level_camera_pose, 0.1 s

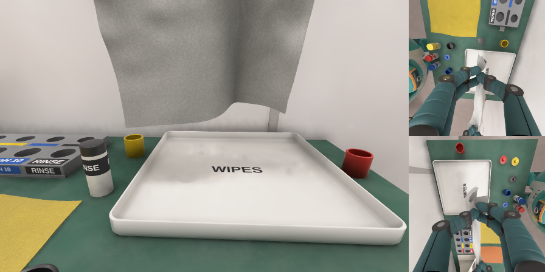R 81 -141 234, 0 100 0, 0 0 -100, 0, tips 0 -4 141, 12 7 145, -12 5 145. L -98 -140 231, 0 100 0, 0 0 100, 0, tips 0 8 142, 12 -1 145, -12 -1 144. Base. Head 0 20. Camera 1001, 0 34 94, 100 0 0
R520465308500600500500500400000t500500500i500500500m500500500 L475465308500600500500500600000t500500500i500500500m500500500 B500500500 E500500

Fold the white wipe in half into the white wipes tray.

Rt500519488i500481490m500480489 Lt500477486i500520488m500518490
